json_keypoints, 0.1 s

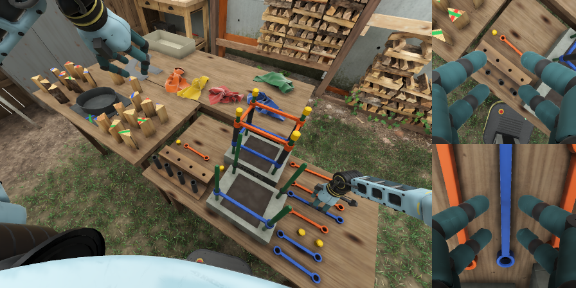R 454 -375 55, 0 0 -100, -94 35 0, 25, tips 19 -21 131, 19 20 131, -19 21 131, -19 -21 131. L 479 297 590, 50 7 -87, 29 -95 8, 30, tips 18 23 131, 19 -23 131, -19 -23 131, -19 23 131. Base. Camera 126 15 797, 59 12 -80, 20 -98 0
{"right": {"points": [453.5, -375.2, 174.9, 474.8, -382.7, 54.9, 432.7, -366.9, 54.8], "thumb": [18.6, -20.7, 130.7], "index": [18.6, 20.5, 130.7], "middle": [-18.6, 20.6, 130.5], "ring": [-18.6, -20.7, 130.7]}, "left": {"points": [419.2, 288.0, 694.3, 485.8, 273.2, 592.5, 471.5, 320.7, 588.4], "thumb": [18.4, 22.6, 130.9], "index": [18.6, -23.3, 131.3], "middle": [-18.6, -22.8, 131.2], "ring": [-18.6, 22.8, 130.8]}, "base": [0.0, 0.0, 0.000]}

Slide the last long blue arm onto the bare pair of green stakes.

{"right": {"points": [453.5, -375.4, 163.6, 474.8, -383.1, 43.7, 432.7, -367.3, 43.6], "index": [18.6, 20.5, 130.6], "ring": [-18.6, -20.7, 130.6]}, "left": {"points": [419.6, 287.9, 694.2, 486.2, 273.0, 592.3, 471.8, 320.6, 588.2], "middle": [-18.6, -22.8, 131.1]}}
